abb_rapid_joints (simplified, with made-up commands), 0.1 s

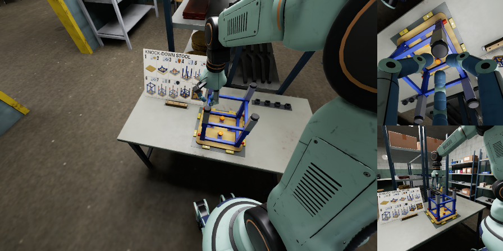R joints -3 6 105 0 61 -3, 420 27 357, 0 1 -100, 100 10 0, 21, tips 0 -20 145, 15 9 145, -16 9 145. Torso joints 267. Base. Camera 42 195 783, 54 -12 -84, -21 -98 0
MoveAbsJ [-3.3,6.1,104.9,0.3,60.8,-2.5], v10, fine, tool0;
g_MoveTo 21.0;
Set_thumb [0.0,-19.6,145.2];
Set_index [15.2,9.0,144.9];
Set_middle [-15.8,8.8,144.7];
Set_torso [266.8];
Set_base [0.0,0.0,0.0];

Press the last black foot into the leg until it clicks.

MoveAbsJ [-3.3,4.4,101.0,0.3,66.5,-2.5], v300, fine, tool0;
g_MoveTo 59.2;
Set_thumb [0.0,-37.6,147.2];
Set_index [32.6,18.6,147.1];
Set_middle [-32.8,19.1,146.7];
Set_base [-0.2,0.1,0.0];
